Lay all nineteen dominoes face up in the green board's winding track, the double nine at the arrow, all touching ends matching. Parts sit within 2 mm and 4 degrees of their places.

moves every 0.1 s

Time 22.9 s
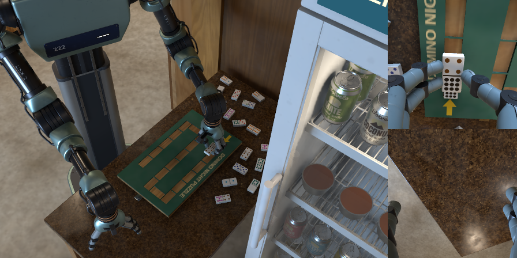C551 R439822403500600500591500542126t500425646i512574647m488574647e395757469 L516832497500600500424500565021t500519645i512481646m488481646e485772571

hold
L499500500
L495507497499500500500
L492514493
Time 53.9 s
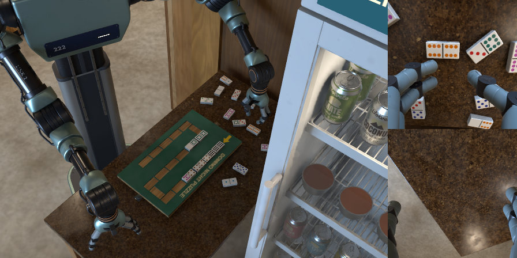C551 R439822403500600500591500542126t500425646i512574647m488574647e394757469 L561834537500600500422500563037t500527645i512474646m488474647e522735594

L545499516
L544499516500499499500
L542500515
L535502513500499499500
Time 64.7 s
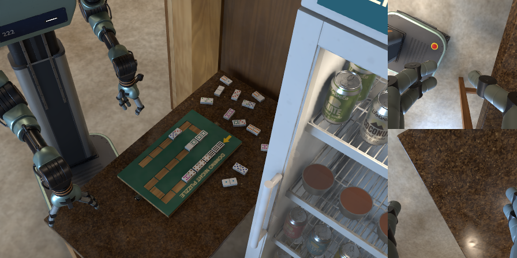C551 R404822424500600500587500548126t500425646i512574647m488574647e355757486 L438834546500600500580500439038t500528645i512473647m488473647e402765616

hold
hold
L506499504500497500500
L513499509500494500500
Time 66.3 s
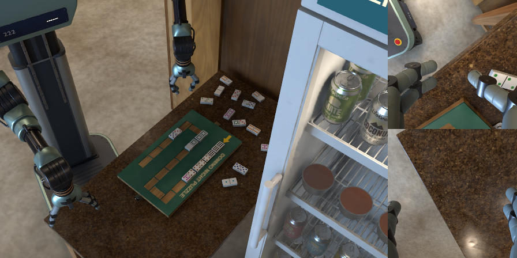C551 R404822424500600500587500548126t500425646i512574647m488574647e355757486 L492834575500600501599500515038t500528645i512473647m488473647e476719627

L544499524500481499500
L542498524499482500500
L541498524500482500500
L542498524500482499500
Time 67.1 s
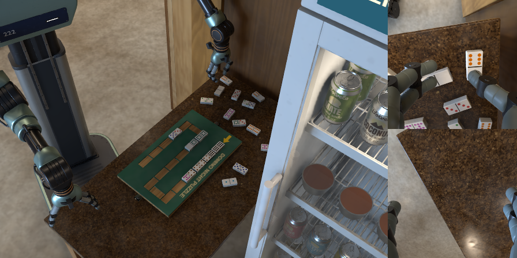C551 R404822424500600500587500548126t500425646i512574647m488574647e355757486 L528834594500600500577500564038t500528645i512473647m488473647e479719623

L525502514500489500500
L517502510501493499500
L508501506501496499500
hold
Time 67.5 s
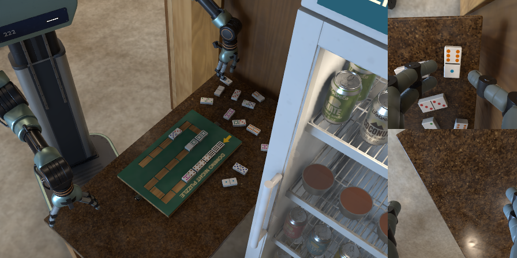C551 R404822424500600500587500548126t500425646i512574647m488574647e355757486 L535836598499600500571500571038t500528645i512473647m488473647e477727621

hold
hold
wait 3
L498498500
hold
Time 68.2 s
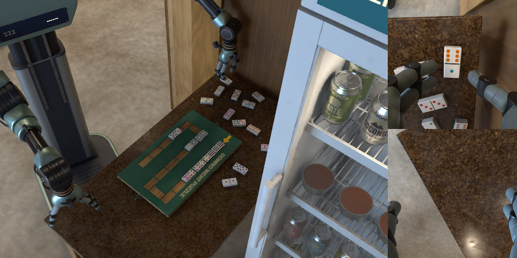C551 R404822424500600500587500548126t500425646i512574647m488574647e355757486 L535835598500600500571500571038t500528645i512473647m488473647e477727622

hold
hold
L499507501t500499500i500501500m500501500
L498517501499500500500t500496499i500504499m500504499
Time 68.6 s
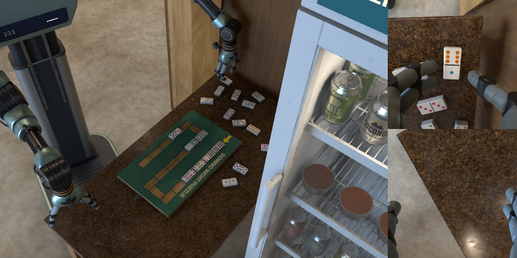C551 R404822424500600500587500548126t500425646i512574647m488574647e355757486 L535838598500600500571500571038t500528645i512474647m488473647e476729621

L498520501t500499500i500501500m500501500
L498516501t500496499i500503499m500503499
L498509500t500498501i500502501m500502501
L498503500t500496501i500504501m500504501
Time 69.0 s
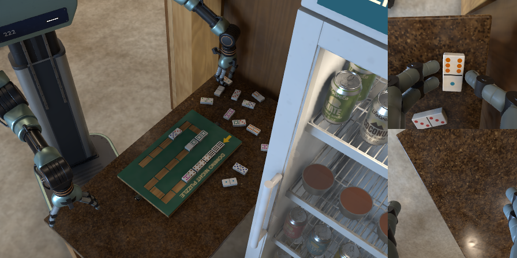C551 R404822424500600500587500548126t500425646i512574647m488574647e355757486 L535844598500600499571501571031t500524645i512477646m488476646e473738617

Lt500497501i500504501m500504501
Lt500495500i500505500m500505500
Lt500495500i500506500m500506500
Lt500495500i500506500m500506500
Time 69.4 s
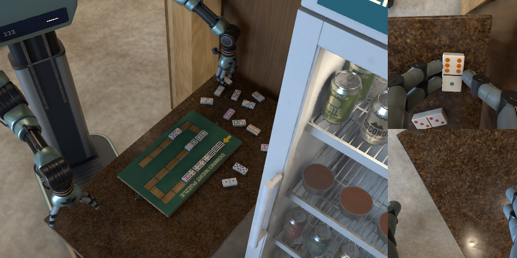C551 R404822424500600500587500548126t500425646i512574647m488574647e355757486 L535844598500600500571500571023t500521646i512481647m488480647e473738617

Lt500498499i500502499m500502499
Lt500493498i500505498m500505498
L499498501t500489496i500508497m500507497
L499490501t500488495i500508497m500508497
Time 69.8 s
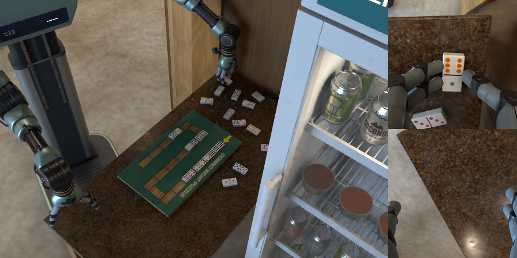C551 R404822424500600500587500548126t500425646i512574647m488574647e355757486 L535844598500600500571500571022t500520646i512481647m488481647e473738617

L498483499t500487495i500510497m500509497
L495484493500502500500t500488496
L490490485500504500500
L484495475500508500500
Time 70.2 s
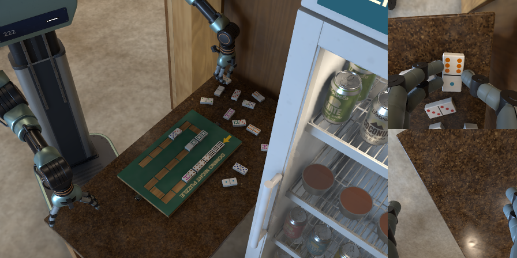C551 R404822424500600500587500548126t500425646i512574647m488574647e355757486 L532839594500600500574500568021t500520646i512482647m488481647e475732621

L480498466500511500500
L476499460500513500500
L473498455499514500500
L472498453499515500500
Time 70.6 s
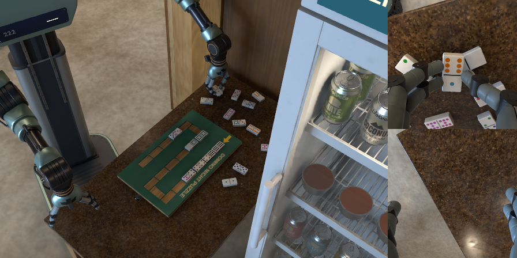C551 R404822424500600500587500548126t500425646i512574647m488574647e355757486 L522839576500600499586500551021t500520646i512482647m488481647e473734621

L473498454500515500500
L473497454500515500500
L472495452500515500500
L472496453500515500500
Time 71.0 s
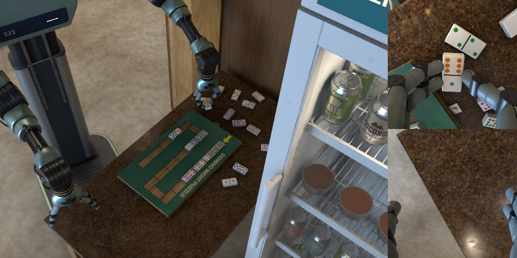C551 R404822424500600500587500548126t500425646i512574647m488574647e355757486 L511838555500600500595500531021t500520646i512482647m488481647e468745616

L472497453500515500500
L473495454500515500500
L472492453500515500500
L472494454500515500500
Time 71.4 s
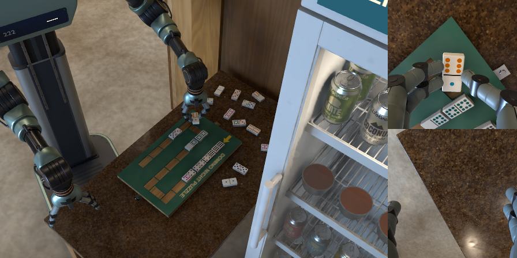C551 R404822424500600500587500548126t500425646i512574647m488574647e355757486 L500836535500600500600500509021t500520646i512482647m488481647e460759604

L473497454500515500500
L473499454500515500500
L472499453500515500500
L472499453500515500500
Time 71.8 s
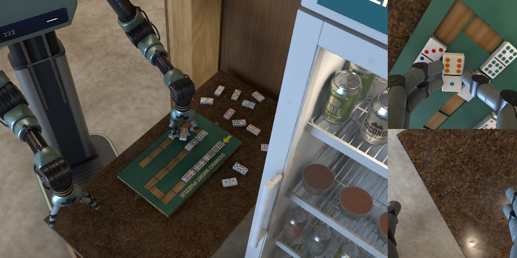C551 R404822424500600500587500548126t500425646i512574647m488574647e355757486 L488836515500600500599500487021t500520646i512482647m488481647e449770586

L473498454500514500500
L472498454500514500500
L472498453499515499500
L472497454499515499500
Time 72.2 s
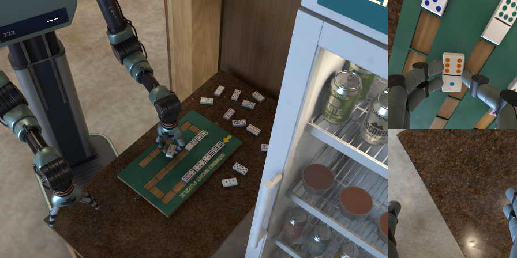C551 R404822424500600500587500548126t500425646i512574647m488574647e355757486 L477836495500600500594500466021t500520646i512482647m488481647e438773566

L472496453500515500500
L472495453500515500500
L473495454500515500500
L475495457500514500500
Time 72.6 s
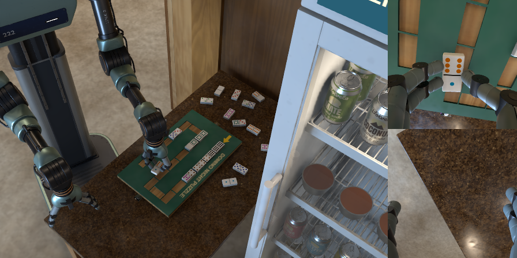C551 R404822424500600500587500548126t500425646i512574647m488574647e355757486 L466834475500600500584500446021t500520646i512482647m488481647e430770548

L478494462499512500500
L483495471499510500500
L488497481499507499500
L493498491
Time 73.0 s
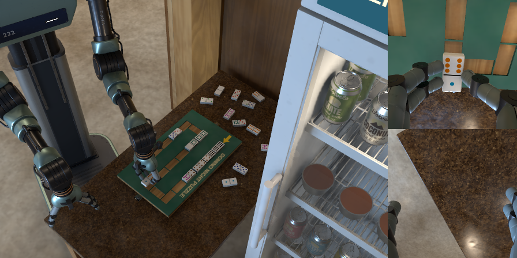C551 R404822423500600500587500548126t500425646i512574647m488574647e355757486 L460833464500600500576500435021t500520646i512482647m488481647e427765537

hold
hold
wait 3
L500499502
hold
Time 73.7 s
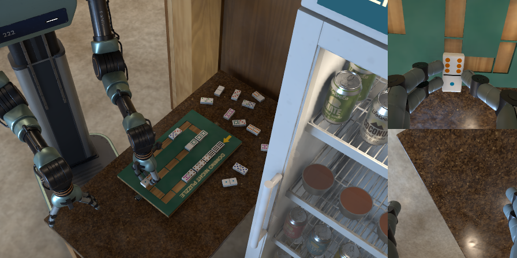C551 R404822424500600500587500548126t500425646i512574647m488574647e355757486 L459833463500600499576499436021t500520646i512482647m488481647e426765536

hold
L500499501
hold
hold
L503506504
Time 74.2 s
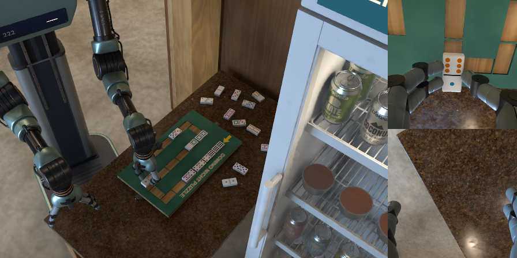C551 R404822424500600500587500548126t500425646i512574647m488574647e355757486 L460833464500600499576499436021t500520646i512482647m488481647e426765536

L506513508
L504516507
L501514503t500491497i500507498m500507498
L499509501t500497499i500503499m500502499
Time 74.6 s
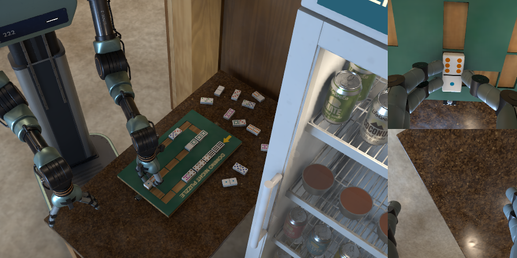C551 R404822424500600500587500548126t500425646i512574647m488574647e355757486 L461840466500600499576499436021t500520646i512481647m488481647e428765537

L499505501500500500500t500501500i500499500m500499500
Lt500502500i500498500m500498500
L500499500t500503500i500497500m500497500
Lt500504500i500495500m500496500
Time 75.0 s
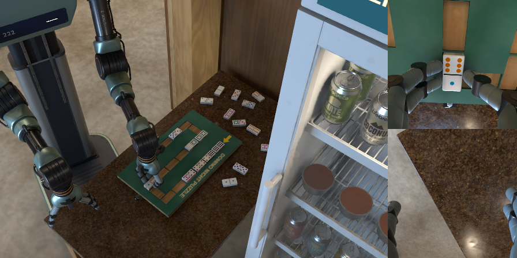C551 R404822424500600500587500548126t500425646i512574647m488574647e355757486 L462841466500600500576500436027t500523646i512479647m488479647e429765537

Lt500506500i500492500m500494500
Li500492500
L499499501i500493500
L499498501
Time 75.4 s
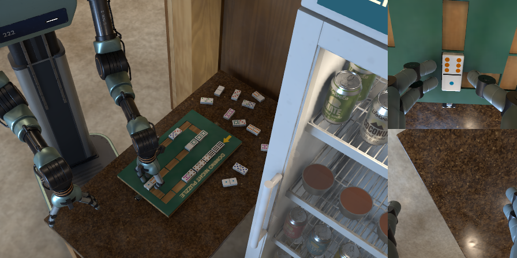C551 R404822424500600500587500548126t500425646i512574647m488574647e355757486 L462841466500600500576500436038t500528646i512471647m488474647e429765537

L499492501i500499500
L500485502i500502500
L503485508500495500500
L507488515500489500500
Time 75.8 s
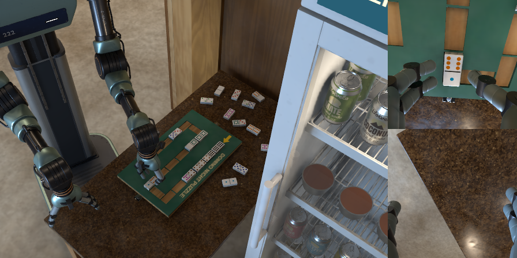C551 R404822423500600500587500548126t500425646i512574647m488574647e355757486 L463836468500600499580499440038t500528646i512472647m488474647e428766539

L513492525501480500500
L518494533501473500500i500501500
L521496540500468501500
L523498544500465500500
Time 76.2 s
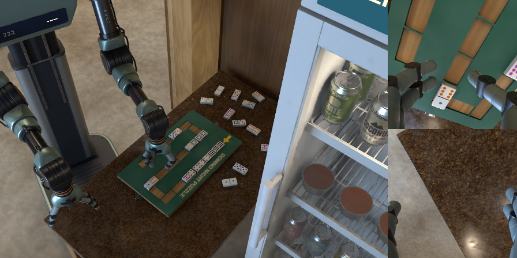C551 R404822424500600500587500548126t500425646i512574647m488574647e355757486 L470834482500600500597500476038t500528646i512473647m488474647e431771550

L524499545500464500500
L525500546500463500500
L525499545500463500500
L525499545500463500500
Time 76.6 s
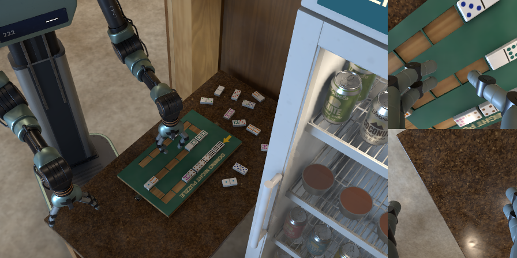C551 R404822424500600500587500548126t500425646i512574647m488574647e355757486 L481834501500600500595500530038t500528646i512473647m488474647e439773568

L524499545500463500500
L524499544500463500500
L524499544500464501500
L524499545500463501500
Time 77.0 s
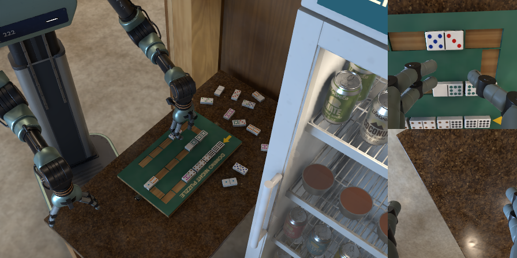C551 R404822424500600500587500548126t500425646i512574647m488574647e355757486 L492834520500600500566501575038t500528646i512473647m488474647e450769586

L524499545500463500500
L524499545500463500500
L524499546500463500500
L524499546500462500500
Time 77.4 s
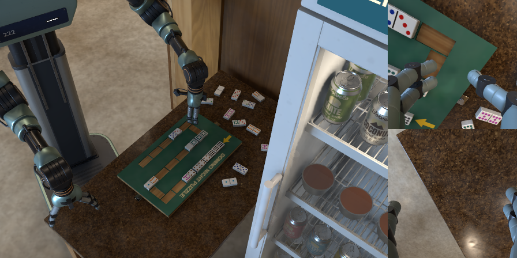C551 R404822424500600500587500548126t500425646i512574647m488574647e355757486 L502834539500600499518501598038t500528646i512473647m488473647e461759604

L523499544500463500500
L524498545500463500500
L524498546500463500500
L524498546500463500500
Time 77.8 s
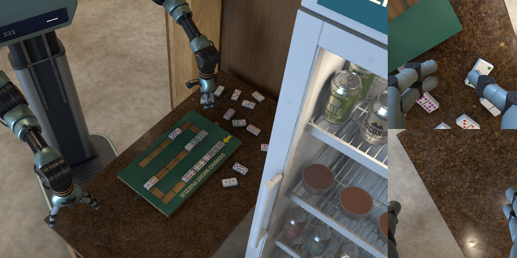C551 R404822424500600500587500548126t500425646i512574647m488574647e355757486 L513834558500600499464500593038t500528646i512473647m488473647e470743616

L524499545500462500500
L524499544500463500500
L521500541500467500500
L518501536501471500500
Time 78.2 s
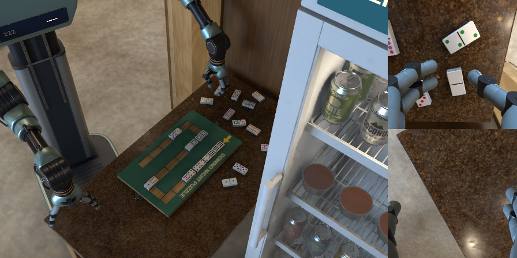C551 R404822424500600500587500548126t500425646i512574647m488574647e355757486 L523834576500600499423500563038t500528646i512473647m488473647e476730621

L514502528501477500500
L509502520500484499500
L504501511500492499500
hold
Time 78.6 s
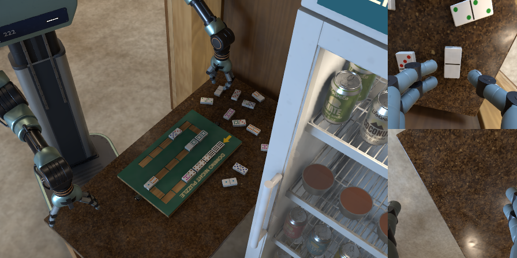C551 R404822424500600500587500548126t500425646i512574647m488574647e355757486 L527836583500600500411500546038t500528646i512473647m488473647e476728622

hold
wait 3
L498498500
hold
L498498500
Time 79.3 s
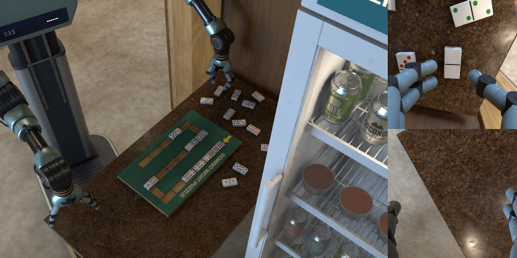C551 R404822424500600500587500548126t500425646i512574647m488574647e355757486 L527836583500600500412500547038t500528646i512473647m488473647e476728622

hold
hold
L499507501t500499500m500501500
L499516501t500495499i500503499m500503499
L498519500t500497500i500503500m500502500
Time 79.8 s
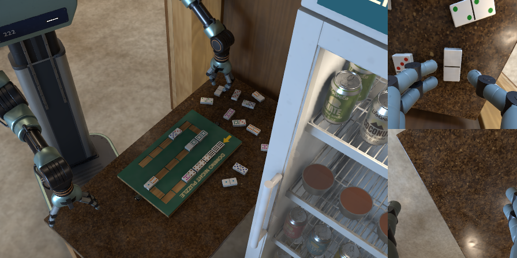C551 R404822424500600500587500548126t500425646i512574647m488574647e355757486 L527839583500600500412500547036t500527646i512474647m488474647e474733621

L499516500t500496499i500503499m500503499
L499509500500500500500t500497500i500502500m500503500
L498503500t500495500i500504500m500505500
hold
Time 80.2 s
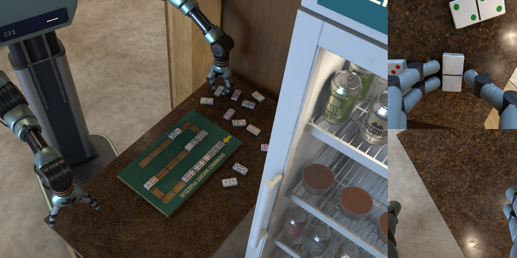C551 R404822424500600500587500548126t500425646i512574647m488574647e355757486 L527844583500600500412500547028t500522645i512477646m488478646e472739618

Lt500495500i500504500m500504500
Lt500495500i500504500m500505500
Lt500501500i500501500m500499500
L499499500t500496498i500502499m500503499
Lt500492497i500505498m500506498
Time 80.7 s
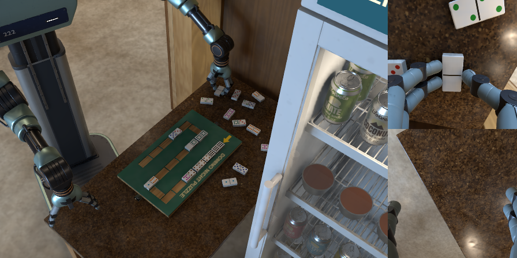C551 R404822424500600500587500548126t500425646i512574647m488574647e355757486 L527844583500600500412500547024t500520646i512480647m488480647e471740618

L499498501t500488495i500508497m500509497
L499490501t500489496
L499483499
L496485493
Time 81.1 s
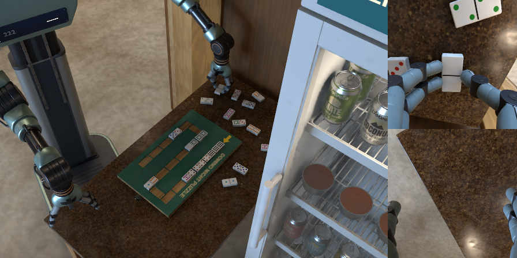C551 R404822424500600500587500548126t500425646i512574647m488574647e355757486 L527841583500600500412500547021t500519645i512480646m488481646e473736620

L492490486500501500500
L487495475500502500500
L484497466500503500500
L481497459500503500500
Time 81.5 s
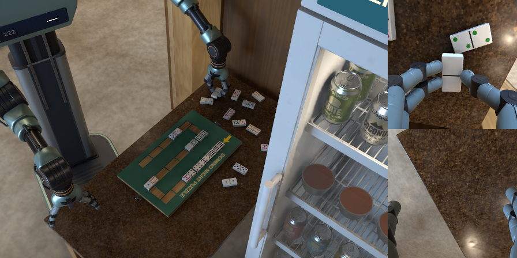C551 R404822424500600500587500548126t500425646i512574647m488574647e355757486 L523839575500600500413500549021t500519645i512480646m488481646e472738619

L479495456500503500500
L478496454500503500500
L479497454500504500500
L478495454500504500500
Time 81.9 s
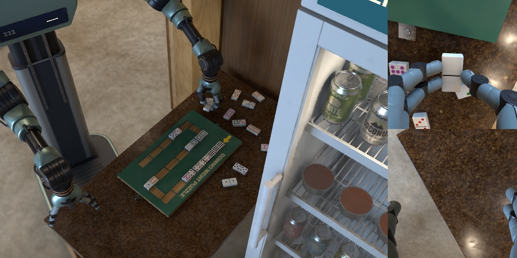C551 R404822424500600500587500548126t500425646i512574647m488574647e355757486 L514838553500600500415500553021t500519645i512480646m488481646e467749611

L478492454500504500500
L478493454500503500500
L479496454500503500500
L479499454500504500500
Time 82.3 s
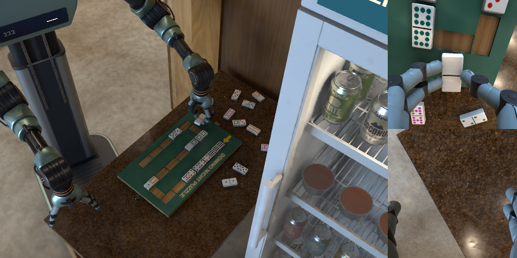C551 R404822424500600500587500548126t500425646i512574647m488574647e355757486 L505836533500600500418499558021t500519645i512480646m488481646e461761598

L478499454500504499500
L478497454500503499500
L478494454500503500500
L480493458500503500500
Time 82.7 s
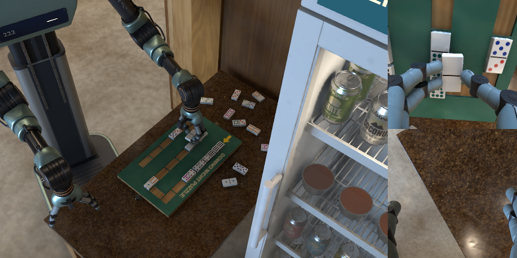C551 R404822424500600500587500548126t500425646i512574647m488574647e355757486 L496835514500600500421500562021t500519645i512480646m488481646e452769580

L482493463500503500500
L486494472500503500500
L491496481
L495497491
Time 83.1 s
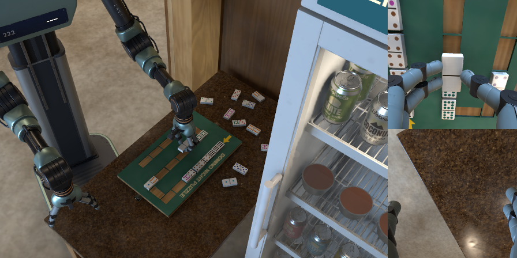C551 R404822424500600500587500548126t500425646i512574647m488574647e355757486 L491833501500600501424499565021t500519645i512480646m488481646e447770567

L498498498
hold
hold
hold
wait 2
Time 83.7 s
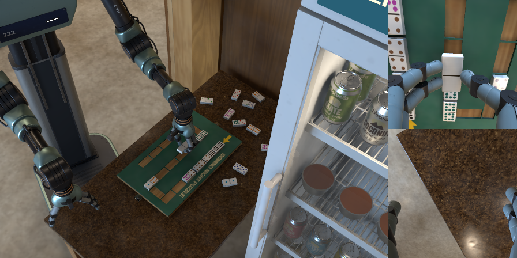C551 R404822424500600500587500548126t500425646i512574647m488574647e355757486 L490833500500600501424499565021t500519645i512480646m488481646e447770567

L499499501
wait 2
L495506497499501499500
L492513494499502499500
L493516495
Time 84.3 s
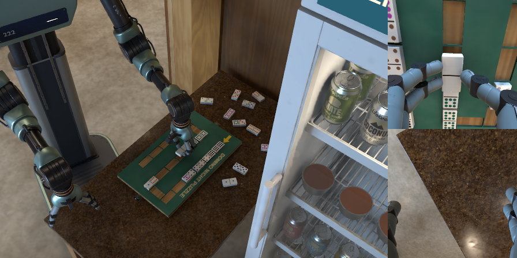C551 R404822424500600500587500548126t500425646i512574647m488574647e355757486 L489837498500600500425500566021t500519645i512480646m488481646e445771566

L497514498t500493498i500506499m500507498
L499509500500500500500t500498499i500502499m500502499
L499505500t500501500i500499500m500499500
Lt500502500i500498500m500498500
